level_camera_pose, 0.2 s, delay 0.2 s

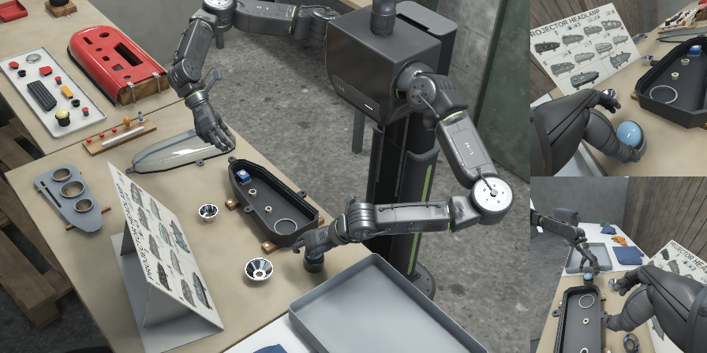R -125 1043 1306, 54 84 1, 2 -1 -100, 42, tips 12 12 104, 20 66 105, 5 67 105, -9 34 55, -18 33 50. L 94 1229 1093, -4 93 37, 99 -1 12, 72, tips 13 3 104, 20 -81 106, 5 -82 105, -9 -33 56, -18 -33 50. Base. Camera 1311, -2 67 74, 100 3 0
R469761576554584501502499400042t500500500i500500500m500500500r500500500l500500500 L524807523496593537599499512072t500500500i500500500m500500500r500500500l500500500 B500500500

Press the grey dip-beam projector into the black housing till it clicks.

R469761576554584501502499400041r500500499 L524814524495593537599501512072l500501500
